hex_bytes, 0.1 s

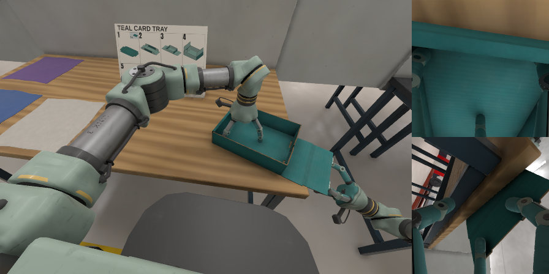R 387 512 271, -82 -26 51, 22 -97 -14, 80, tips 0 -48 146, 41 24 147, -41 24 147. L 125 459 427, 0 100 0, -10 0 100, 142, tips 0 83 147, 71 -41 147, -71 -41 146. Base. Head 10 48. Camera 1274, 0 75 66, 100 0 0

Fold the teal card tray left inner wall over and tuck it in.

7FB82580F80080080070B800800800800800800800800800800800800800800800102800800800800800800800800800800800800800800
